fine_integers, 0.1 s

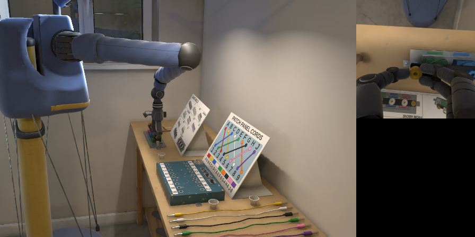R 541 -203 920, 0 0 -100, 25 97 0, 19, tips 0 -23 158, 15 18 158, -15 18 159. Base. Camera -225 -1920 1566, 45 85 -27, 89 -46 2
54050,-20313,92041,4034,31133,-70,1914,0,-2341,15838,1517,1820,15816,-1517,1826,15867,0,0,0

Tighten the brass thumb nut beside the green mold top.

54035,-20000,91888,10309,29682,-54,444,0,-1852,15721,1517,1697,15792,-1517,1749,15878,0,-5,-2
